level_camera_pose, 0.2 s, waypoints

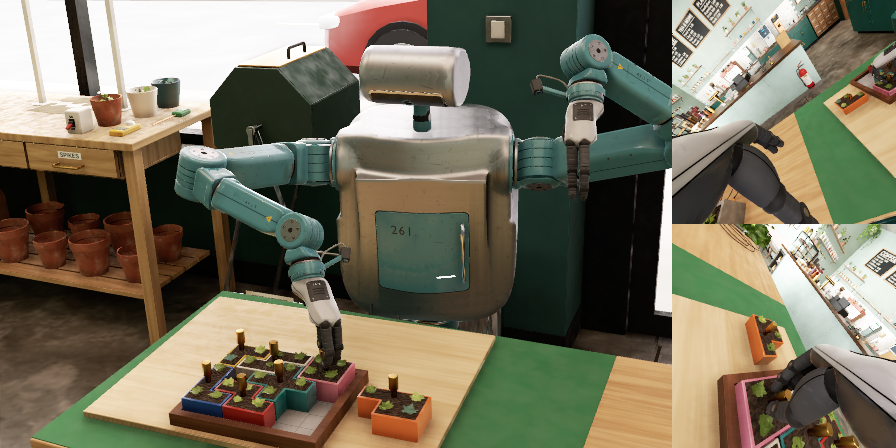R -61 778 1374, -4 100 -4, 29 -3 -96, 12, tips 16 32 124, 24 57 125, 7 61 126. L 388 517 1485, 0 100 -1, 20 1 98, 96, tips 15 12 123, 21 -106 124, 4 -106 125. Base. Camera 861, -2 36 93, 100 6 0
R485694594496600496529497404012t500500500i500500500m500500500 L597629621500600499520501598096t500500500i500500500m500500500 B500500500

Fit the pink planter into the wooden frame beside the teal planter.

R485694594496600496529497404028t500493500i500509500m500509499
